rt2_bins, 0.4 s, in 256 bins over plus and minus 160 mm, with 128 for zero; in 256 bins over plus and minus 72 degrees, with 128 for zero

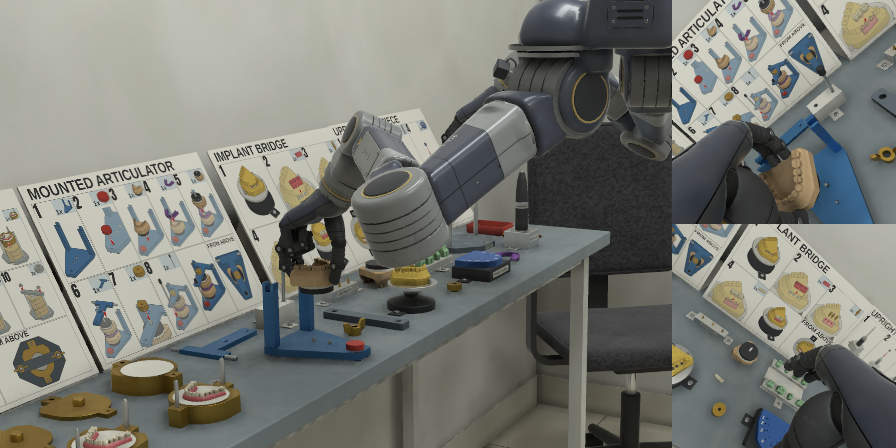R 410 -247 238, 0 0 -100, 100 0 0, 96, tips 15 -12 123, 21 106 124, 4 106 125, -13 107 122, -28 104 102. L 459 211 127, 0 0 -100, -100 6 -1, 53, tips 15 -14 124, 24 -82 125, 6 -82 125, -10 -41 57, -22 -42 51. Base. Camera -436 1566 521, 52 -83 -19, -85 -53 -2

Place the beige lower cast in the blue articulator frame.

0 128 128 128 128 128 128 0 128 128 128 128 128 128 128 128 128 128 128 128 128 128 128 129 118 79 128 128 133 155 128 127 128 128 128 128 128 129 128 128 128 128 128 128 128 128 128 128
